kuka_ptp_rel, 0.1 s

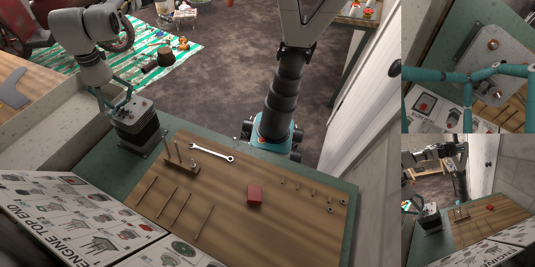R joints 73 76 -62 100 86 -98 -62, 523 -534 148, 0 0 -100, 11 99 0, 7, tips 0 -7 164, 9 6 166, -10 5 167. Torso joints 316. Base. Camera 905 -74 662, -57 -25 -78, -32 94 -7

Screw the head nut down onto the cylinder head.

PTP_REL {A1 -0.16, A2 0.02, A3 0.17, A4 0.03, A5 -0.03, A6 0.01, A7 1.10}
GRIP(0.0)
SET_thumb({thumb_x 0.0, thumb_y -3.8, thumb_z 2.4})
SET_index({index_x 5.3, index_y 2.7, index_z 3.8})
SET_middle({middle_x -5.9, middle_y 3.3, middle_z 3.8})
